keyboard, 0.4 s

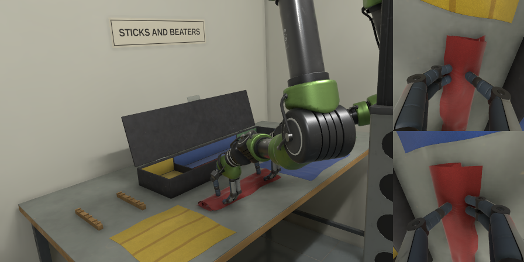R 222 465 1135, -20 96 21, 66 29 -69, 24, tips 0 -21 145, 12 20 147, -12 20 146. L 52 465 971, -20 96 21, -66 -29 69, 24, tips 0 21 146, 12 -20 146, -12 -20 146. Base. Camera 1295, -2 24 97, 100 8 0

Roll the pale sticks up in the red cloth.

R> d7 f6 s7 L> d8 f5 s9
